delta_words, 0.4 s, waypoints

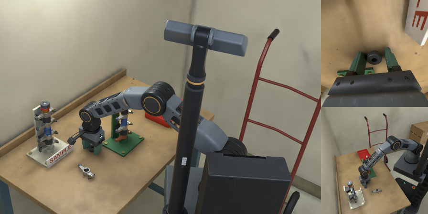R -193 1190 1304, 1 100 0, -83 1 56, 50. Base. Camera 1202, 5 59 81, 100 -8 0

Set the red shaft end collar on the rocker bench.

R right 16 up 137 away 20 B500500500
